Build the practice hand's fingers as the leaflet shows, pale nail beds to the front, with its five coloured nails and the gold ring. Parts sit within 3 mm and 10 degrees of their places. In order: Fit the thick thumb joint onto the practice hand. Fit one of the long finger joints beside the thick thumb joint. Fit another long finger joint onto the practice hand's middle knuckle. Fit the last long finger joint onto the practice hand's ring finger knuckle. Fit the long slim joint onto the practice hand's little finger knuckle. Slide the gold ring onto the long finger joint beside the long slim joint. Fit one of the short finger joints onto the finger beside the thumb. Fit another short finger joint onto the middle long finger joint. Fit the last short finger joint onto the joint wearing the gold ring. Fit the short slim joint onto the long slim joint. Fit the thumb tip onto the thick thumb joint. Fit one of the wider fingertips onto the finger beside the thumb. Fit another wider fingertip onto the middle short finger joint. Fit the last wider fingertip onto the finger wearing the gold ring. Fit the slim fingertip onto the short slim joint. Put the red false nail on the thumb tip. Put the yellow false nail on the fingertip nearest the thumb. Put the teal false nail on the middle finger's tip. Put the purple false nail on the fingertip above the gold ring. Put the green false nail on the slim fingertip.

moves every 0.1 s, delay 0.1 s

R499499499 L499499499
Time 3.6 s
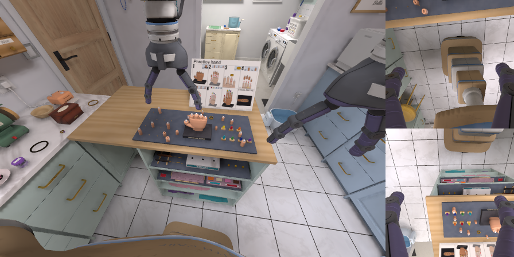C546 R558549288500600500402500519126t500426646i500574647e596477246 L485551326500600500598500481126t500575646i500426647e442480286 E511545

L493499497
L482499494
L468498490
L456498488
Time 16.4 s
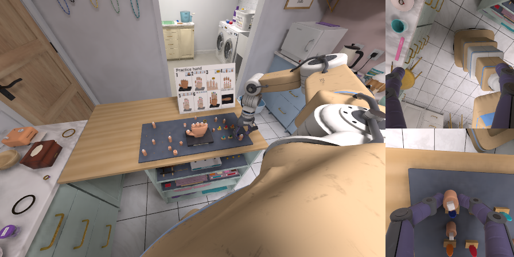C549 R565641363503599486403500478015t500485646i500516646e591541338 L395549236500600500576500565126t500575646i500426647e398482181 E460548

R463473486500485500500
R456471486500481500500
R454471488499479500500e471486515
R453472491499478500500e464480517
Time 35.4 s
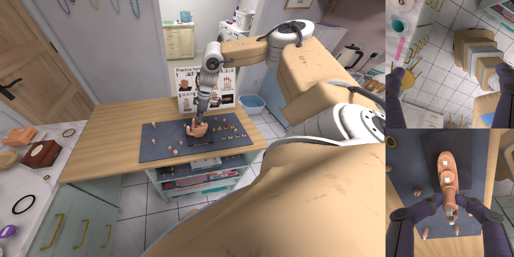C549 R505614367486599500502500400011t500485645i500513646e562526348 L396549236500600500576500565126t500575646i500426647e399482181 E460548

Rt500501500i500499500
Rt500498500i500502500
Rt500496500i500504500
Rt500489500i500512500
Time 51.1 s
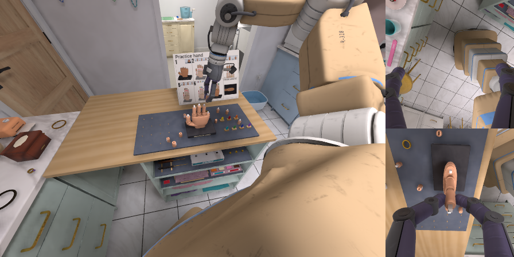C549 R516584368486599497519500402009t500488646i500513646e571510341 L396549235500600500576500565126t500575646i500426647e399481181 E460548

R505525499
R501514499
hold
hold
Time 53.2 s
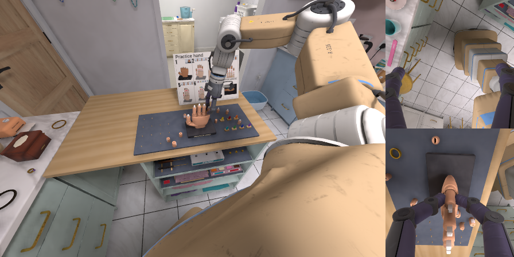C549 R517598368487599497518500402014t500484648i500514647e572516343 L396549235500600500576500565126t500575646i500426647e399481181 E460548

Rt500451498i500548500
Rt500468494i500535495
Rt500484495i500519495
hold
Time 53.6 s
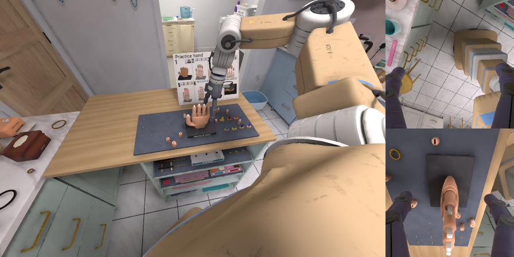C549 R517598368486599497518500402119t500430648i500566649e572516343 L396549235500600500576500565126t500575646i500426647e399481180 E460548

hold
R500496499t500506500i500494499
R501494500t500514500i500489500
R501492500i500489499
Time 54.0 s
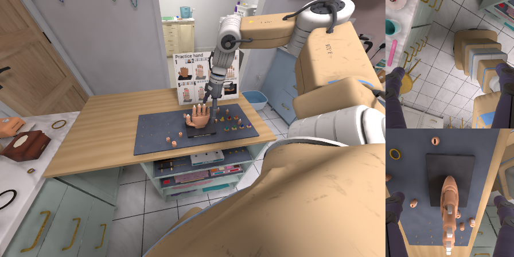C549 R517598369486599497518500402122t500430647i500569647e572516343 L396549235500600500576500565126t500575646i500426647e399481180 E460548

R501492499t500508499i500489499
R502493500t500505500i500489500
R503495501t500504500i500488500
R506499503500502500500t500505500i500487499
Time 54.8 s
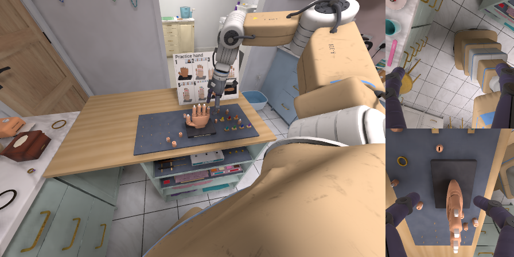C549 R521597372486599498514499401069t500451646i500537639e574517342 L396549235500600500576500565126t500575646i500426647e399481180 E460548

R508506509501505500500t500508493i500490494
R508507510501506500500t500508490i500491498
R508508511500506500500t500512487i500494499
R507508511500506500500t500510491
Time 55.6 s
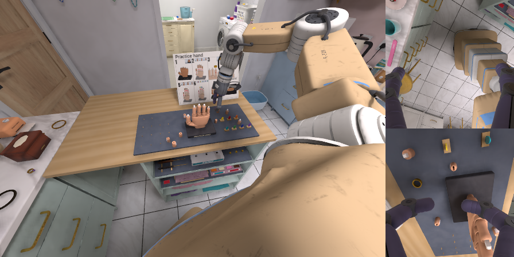C549 R527605382486599500498499400032t500473630i500522630e572521344 L396549235500600500576500565126t500575646i500426647e399481180 E460548

R500509513500507499500
R499510513500507499500e487511506
R499510513501507500500e487513506
R499510512501507500500e488512505
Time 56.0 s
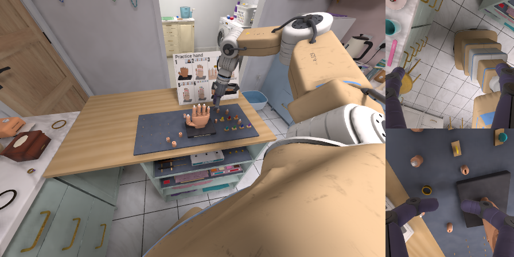C549 R527609388486599501488499401028t500478630i500522630e568525346 L396549235500600500576500565126t500575646i500426647e399481180 E460548

R497509512501506500500e486507504
R495510511501506500500e484507504
R494510511501506500500
R493509511501506500500
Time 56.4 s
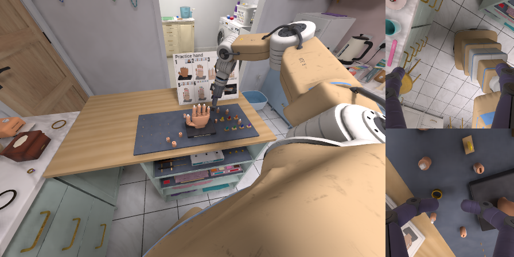C549 R526614394487599503479500402028t500478630i500522630e562528348 L396549235500600500576500565126t500575646i500426647e399481180 E460548

R494509511500506500500
R494508509500505500500
R495507506501503500500e485513503
R496506504501503500500
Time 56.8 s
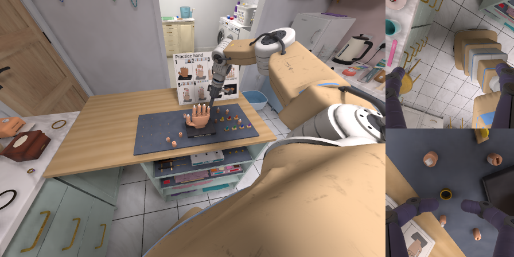C549 R523619399487599503471499404028t500478630i500522630e555532349 L396549235500600500576500565126t500575646i500426647e399481180 E460548

R497506503
R496505503501502500500
R496505502501502500500
R498502501
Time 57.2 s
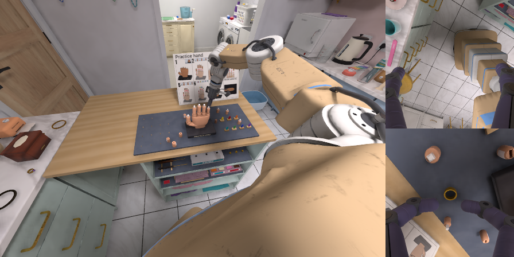C549 R522622401487599504468500405028t500478630i500522630e550536349 L396549235500600500576500565126t500575646i500426647e399481180 E460548

hold
R500498498
hold
R500499498
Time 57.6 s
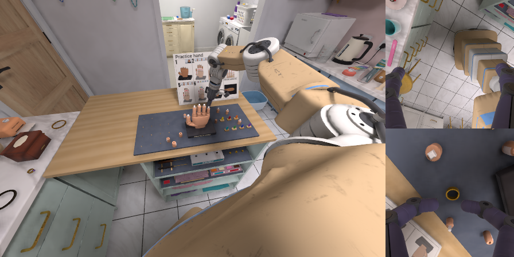C549 R521623401487599504468500405028t500478630i500522630e550536349 L396549235500600500576500565126t500575646i500426647e399481180 E460548

R498505497
R497511496
R497513497
R498512498
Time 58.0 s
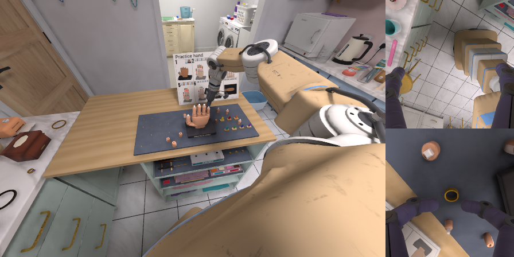C549 R520626401487599504468500405028t500478630i500522630e549539349 L396549235500600500576500565126t500575646i500426647e399481180 E460548

R498508498
R499504498
R500501498
hold
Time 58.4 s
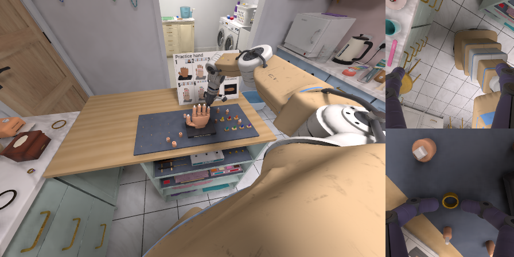C549 R519630401487599504468500405028t500478630i500522630e547541349 L396549235500600500576500565126t500575646i500426647e399481180 E460548

hold
hold
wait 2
R501498497
hold
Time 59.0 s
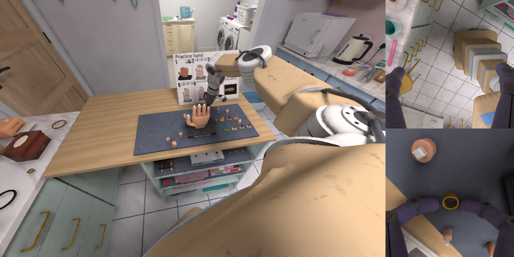C549 R520630401487599504468500405028t500478630i500522630e548541349 L396549235500600500576500565126t500575646i500426647e399481180 E460548

hold
hold
R500498498t500503500i500495500
R499498498
Rt500503500i500495500
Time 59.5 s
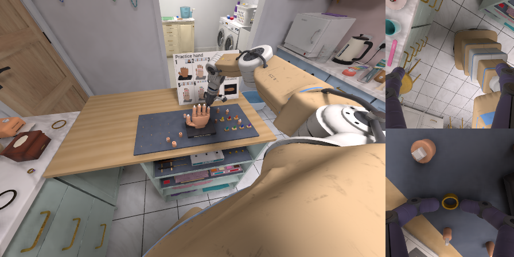C549 R519630401487599504468500405022t500480630i500519630e548540349 L396549235500600500576500565126t500575646i500426647e399481180 E460548

R500498498t500503500i500495500
Rt500503500i500495500
Rt500503500i500495500
Rt500500499i500498499
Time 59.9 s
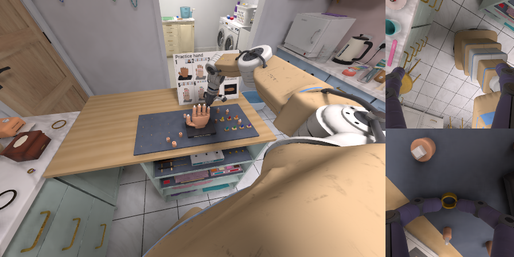C549 R519630401487599504468500405017t500482631i500515631e548540349 L396549235500600500576500565126t500575646i500426647e399481180 E460548

Rt500502498i500495497
hold
R501498498t500504499i500494498
R501494498
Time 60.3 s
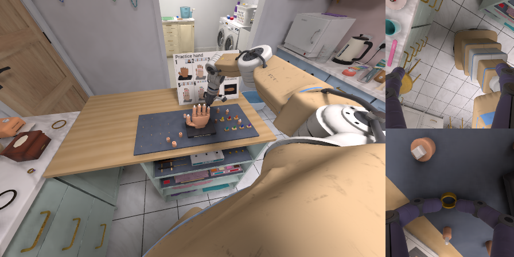C549 R519630401487599504468500405016t500482630i500515630e548540349 L396549235500600500576500565126t500575646i500426647e399481180 E460548

R500489498
R500481497500499500500
R500473496500497500500
R499463493500493500500
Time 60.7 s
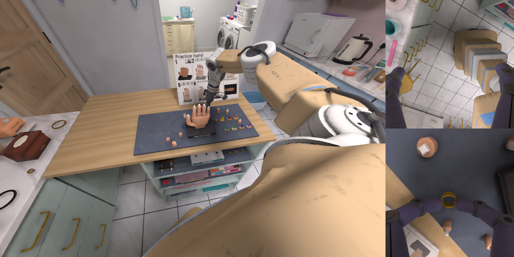C549 R519623401487599504469500405016t500482631i500515631e550536349 L396549235500600500576500565126t500575646i500426647e399481180 E460548

R498455488500489500500
R497452482499487500500
R495453477499486500500
R494456472499486500500
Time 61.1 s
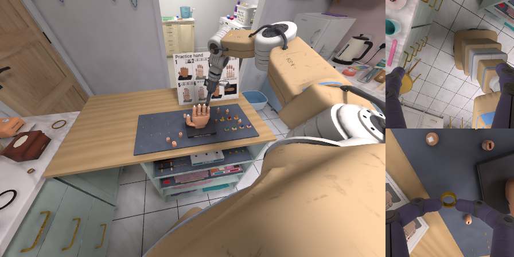C549 R518605395486599502486500401016t500482631i500514631e556524348 L396549235500600500576500565126t500575646i500426647e399481180 E460548

R493458467499485500500e513472492
R491462462499485500500e513472491
R491467459499486499500e511473490
R491474458499488499500e510480491
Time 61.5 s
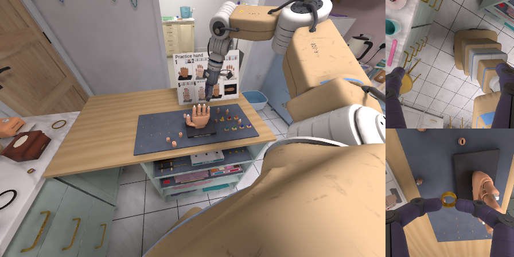C549 R515589381486599500507501400016t500482631i500514631e563513344 L396550235500600500576500565126t500575646i500426647e399482180 E460548

R491481460499489500500e508485492
R493492469499492500500e505489494
R495500478498495500500
R497502488
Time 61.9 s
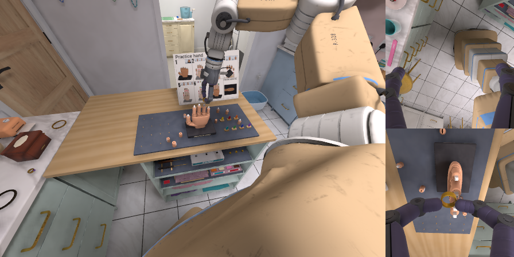C548 R512585368487599498519501402016t500482631i500514631e567509342 L396549235500600500576500565126t500575646i500426647e399481181 E460548

hold
hold
hold
R501499498
R501501498
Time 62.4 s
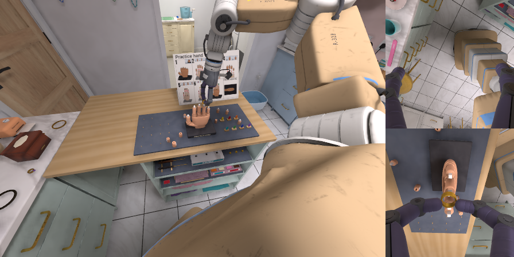C549 R512586367486599497519499402016t500482631i500514631e567509341 L396549235500600500576500565126t500575646i500426647e399482180 E460548

R501503497
R500504497
R500505498
R501505498
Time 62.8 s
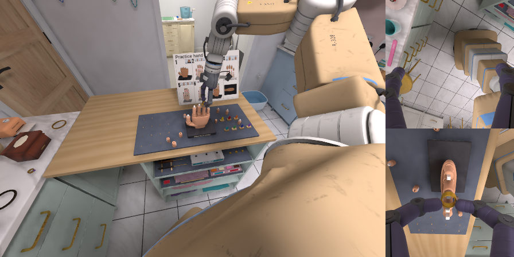C549 R511588367486599497519499402016t500482631i500514631e567510342 L396549235500600500576500565126t500575646i500426647e399482180 E460548

R501504498
R500504499
R500504499
R500504499
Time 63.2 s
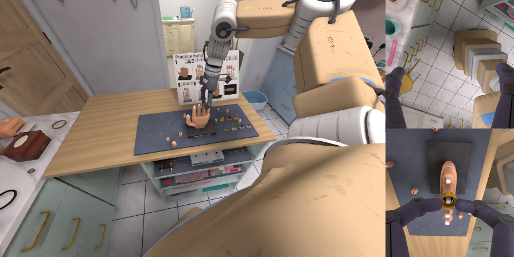C549 R512590367487599497519499402016t500482631i500514631e567511342 L396549235500600500576500565126t500575646i500426647e399482180 E460548

R501504498
R501505498
R500505499
R500504499
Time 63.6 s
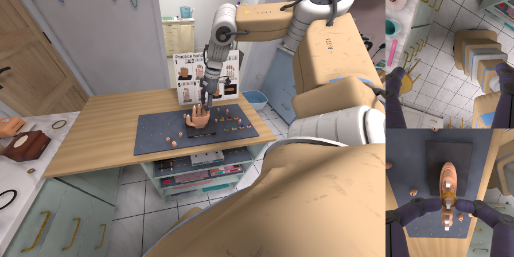C549 R512593367486599497519499402016t500482631i500514631e567513343 L396549235500600500576500565126t500575646i500426647e399482180 E460548

R500504498
R501504498
R500504499t500503498i500495497
R500504499t500502499i500496498
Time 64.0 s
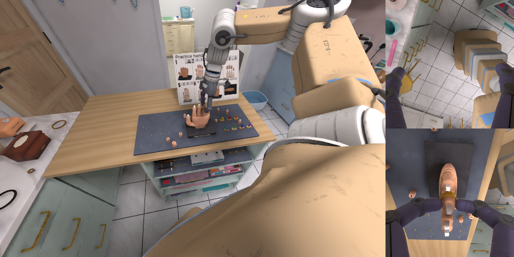C549 R512595367486599497519499402016t500482631i500514631e567514343 L396549235500600500576500565126t500575646i500426647e399482180 E460548

R500505499
R501505498i500497498
R501505498
R500504498
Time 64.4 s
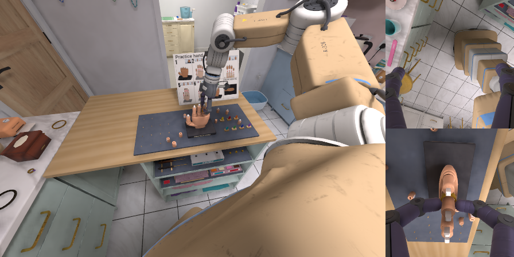C549 R512598367487599497519499402016t500482631i500514631e567515344 L396549235500600500576500565126t500575646i500426647e399482180 E460548

R500504499
R500503499
hold
hold
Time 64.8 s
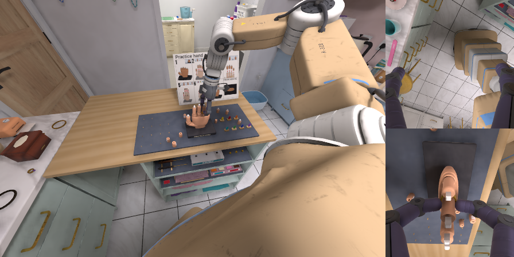C549 R511600367486599497519499402016t500482631i500514630e567516344 L396549235500600500576500565126t500575646i500426647e399482180 E460548

R501499498
hold
hold
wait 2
R501499499
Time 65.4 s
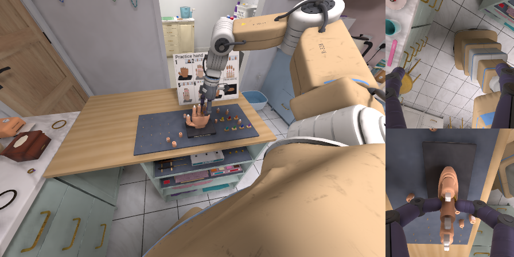C549 R512600367486599497519499402016t500482631i500514630e567516344 L396549235500600500576500565126t500575646i500426647e399482180 E460548

hold
hold
hold
hold
Rt500502499i500498500
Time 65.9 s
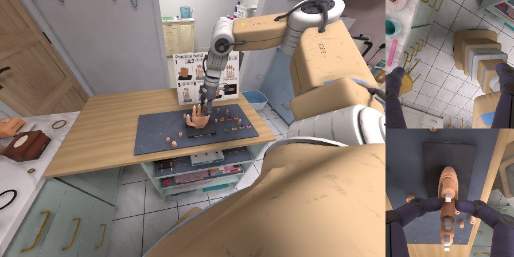C549 R512600367486599497519499402016t500482631i500514630e567516344 L396549235500600500576500565126t500575646i500426647e399482180 E460548

Rt500494507i500505507
Rt500477515i500528517
Rt500456516i500546517
Rt500454507i500550507
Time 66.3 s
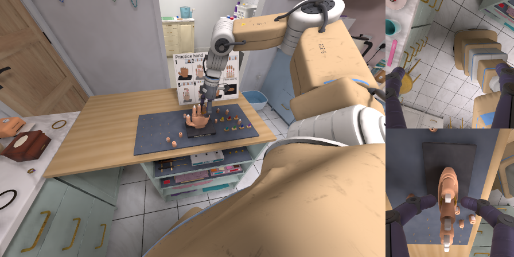C549 R512600367487599497519499402066t500458646i500540648e567516344 L396549235500600500576500565126t500575646i500426647e399482180 E460548

Rt500472501
Rt500488498i500517497
Rt500495499
hold
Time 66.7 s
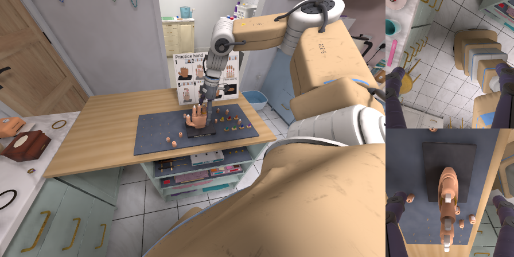C549 R512600367486599497519499402126t500428647i500573647e567516344 L396549235500600500576500565126t500575646i500426647e399482180 E460548

R500498499t500503500i500495500
R500496499t500513500i500488500
R501493499i500488500
R502491498t500509499i500489499
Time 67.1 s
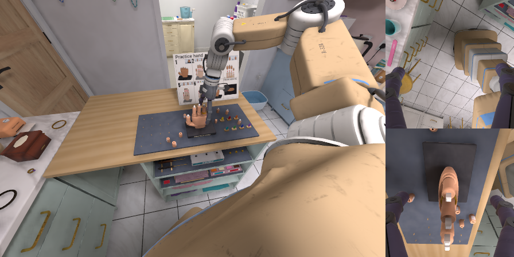C549 R512599367486599497519499402108t500438647i500563647e568515344 L396549235500600500576500565126t500575646i500426647e399482180 E460548

R502491498t500505499i500489499
R506493499501501500500t500505500i500488500
R510497500501502499500t500505500i500487500
R515501501500502499500t500507500i500487500
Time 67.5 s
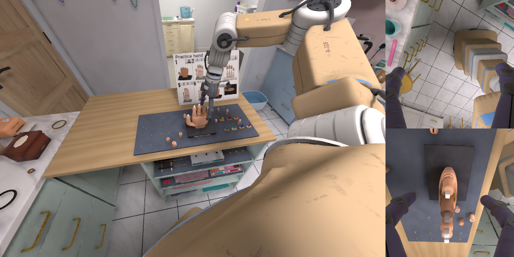C549 R514597367487599498518500402087t500445646i500549646e570515343 L396549235500600500576500565126t500575646i500426647e399482181 E460548

R517502501500502499500t500508500i500488500
R518502502500503499500t500508500i500488500
R518503503500504499500t500508500i500488500
R520504504500504498500t500508500i500488500
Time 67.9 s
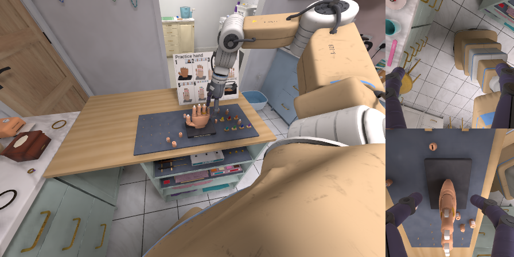C549 R521598368488599498513499401063t500455646i500534646e575517342 L396549235500600500576500565126t500575646i500426647e399482180 E460548

R520505505501504498500t500508500i500495500
R520506506501505498500t500511500i500496500e506501498
R521506507500505498500t500512500
R519505509500505498500t500501500i500498500
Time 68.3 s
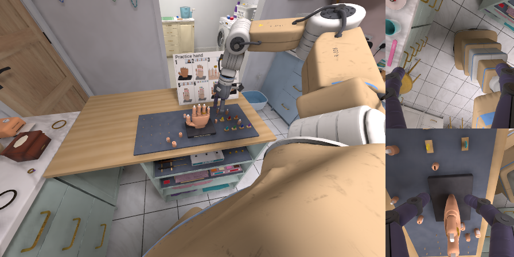C549 R530601372490600499507500400043t500468646i500527646e578518341 L396549235500600500576500565126t500575646i500426647e399482181 E460548

R518506510500505498500t500503499i500492498
R518506511501505498500t500502500i500499500
R518506511501505498500t500507499i500496499
R517506512501505498500t500503500i500503501
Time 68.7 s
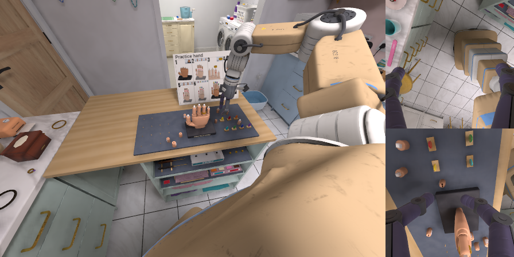C549 R537605377493600500500500400036t500471646i500523646e580520341 L396549235500600500576500565126t500575646i500426647e399482180 E460548

R515506513500505498500i500499500
R514506514500505497500t500500501i500503501
R514506515501505497500
R513507515501504498500t500501500
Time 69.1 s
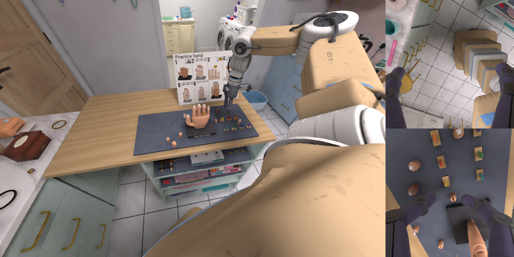C549 R544608383496600500492499400036t500473646i500525646e578522342 L396549235500600500576500565126t500575646i500426647e399482180 E460548

R512506516500504499500
R511506516500504498500
R509506516501504498500e485510507
R508505516501504498500e485513507
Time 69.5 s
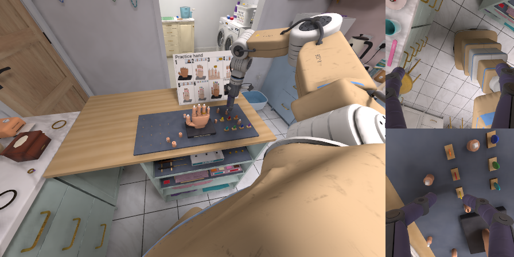C549 R548611390498600499487499401036t500474646i500526647e573524345 L396549235500600500576500565126t500575646i500426647e399482180 E460548

R508505515501504499500e482511507
R506504512501503499500
R504504510501502499500
R503503509
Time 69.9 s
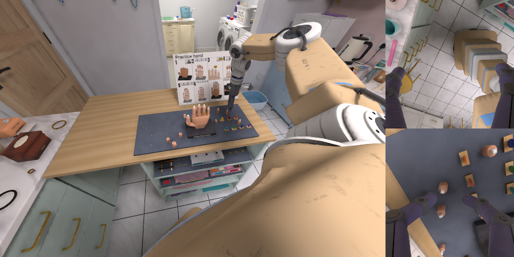C549 R551614396499600500482500402036t500474646i500526647e567528347 L396550235500600500576500565126t500575646i500426647e398482180 E460548

R503503508500502499500
R501501504
hold
hold
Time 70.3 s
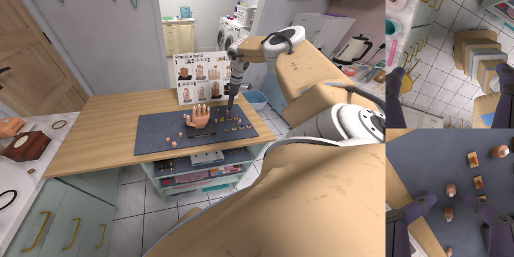C549 R551616399500600499481499402036t500474646i500526647e562530348 L396550235500600500576500565126t500575646i500426647e399482180 E460548

hold
hold
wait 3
R498508497t500505500i500495500
R497517497500499500500
